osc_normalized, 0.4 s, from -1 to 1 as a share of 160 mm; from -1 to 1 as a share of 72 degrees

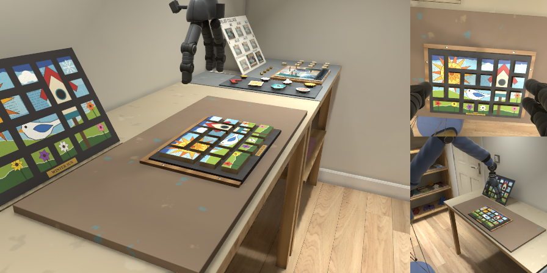R 527 -770 1013, 0 0 -100, -48 -88 -1, 139, tips 0 -82 177, 15 80 178, -15 80 178. Base. Camera 594 104 1190, -8 -92 -38, -100 8 3

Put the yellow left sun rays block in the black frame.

done
